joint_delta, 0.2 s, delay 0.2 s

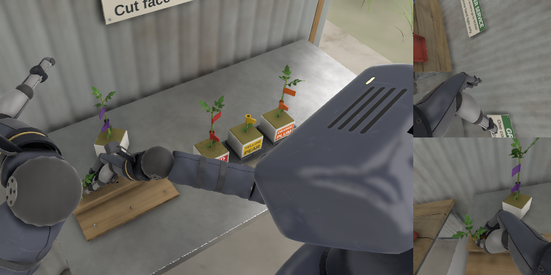R joints 41 3 -52 77 19 -48 86, 622 138 68, 8 76 -64, 97 -20 -11, 0, tips 15 37 125, 17 52 125, 6 43 74, -10 40 66, -22 39 60. L joints 56 30 -14 141 20 -106 144, 512 204 508, 83 -55 11, -55 -75 38, 96, tips 15 12 123, 21 -106 124, 4 -106 125, -13 -107 122, -28 -104 102. Torso joints 712. Camera 1 228 858, 56 -39 -73, -55 -83 2

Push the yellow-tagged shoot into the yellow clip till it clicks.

R500501500501500500500500t504532484i507467481m500500496r500500497l501500497 L501500499500500499500500
